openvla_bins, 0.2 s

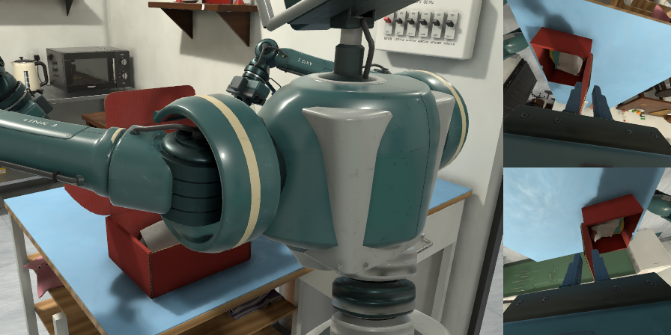R -55 -115 1197, -47 88 -7, 62 27 -73, 20. L -386 -35 937, 42 66 62, -63 -28 72, 20. Base. Camera 570, 3 -94 -33

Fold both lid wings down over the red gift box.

122 139 127 130 128 129 46 133 137 137 128 128 128 47 128 128 128
